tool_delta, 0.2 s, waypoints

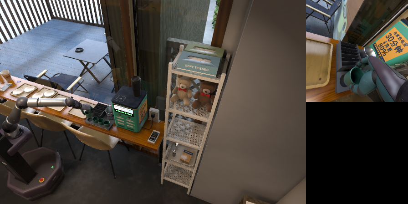R -613 1354 1294, -1 100 0, 83 0 55, 45, tips 15 15 124, 25 75 125, 7 75 125, -10 43 56, -22 42 51. Base. Camera 1474, 0 68 73, 100 0 0

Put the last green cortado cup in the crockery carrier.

R497502500500500500485t502528494i498484497m500487496r500500500l501500501 B500500500
